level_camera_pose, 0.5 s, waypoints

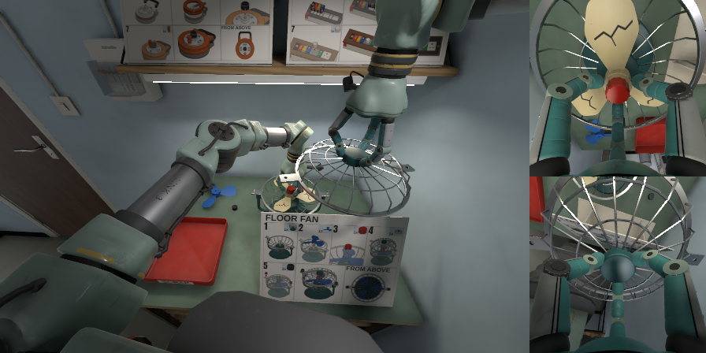R 196 211 320, 1 100 0, 96 -1 -28, 41, tips 0 -28 146, 25 14 145, -25 15 146. L 106 505 506, 0 100 0, 40 0 -92, 43, tips 0 30 147, 26 -15 147, -25 -15 146. Base. Head 13 41. Camera 1541, 0 66 75, 100 0 0
R549553330501600500596499472041t500500500i500500500m500500500 L527626376500600500540500408043t500500500i500500500m500500500 B500500500 E500500

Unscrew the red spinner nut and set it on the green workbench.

R549553330501600500596499472026t500528486i466479477m535479476 L527626376500600500477500403032t500493500i495503500m505503500 E499500
